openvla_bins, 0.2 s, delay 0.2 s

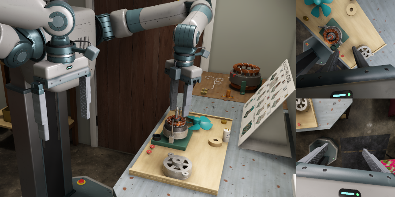R -206 62 788, -4 92 39, -53 31 -79, 128. L 107 39 1094, -5 92 40, 61 34 -71, 50. Base. Camera 635, 4 -92 -39

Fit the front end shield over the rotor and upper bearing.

128 128 128 128 128 128 255 126 157 107 129 107 119 100 128 128 128
